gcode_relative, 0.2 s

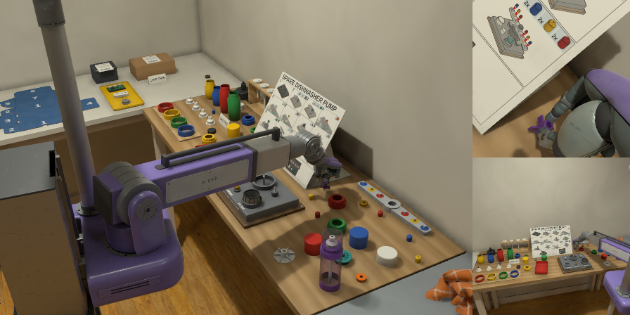R 700 256 882, 0 0 -100, 92 40 0, 0, tips 16 42 121, 15 65 122, 6 35 80, -8 29 69, -17 30 60. Base. Camera 6 -1090 1856, 24 83 -50, 95 -30 -5

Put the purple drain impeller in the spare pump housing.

G91 G1 X0.5 Y0.0 Z48.0 A-0.1 B0.1 C-4.0 S0.3
M100 (middle) 0.2 -0.1 -2.1
M100 (ring) 0.1 0.4 -2.2
M100 (little) -0.2 1.2 -1.1
